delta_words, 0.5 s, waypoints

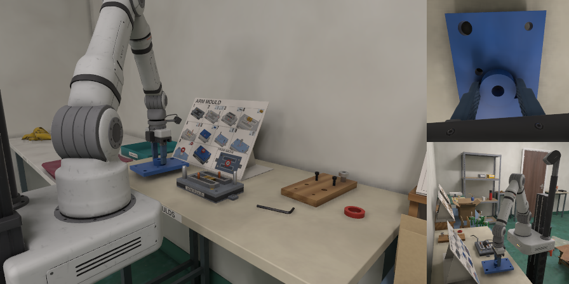R -210 293 1054, 0 100 -1, 67 -1 -74, 48. Camera 344, 0 21 98, 100 2 0

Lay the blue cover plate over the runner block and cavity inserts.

R right 39 up 69 near 38 ccw 17 close 12
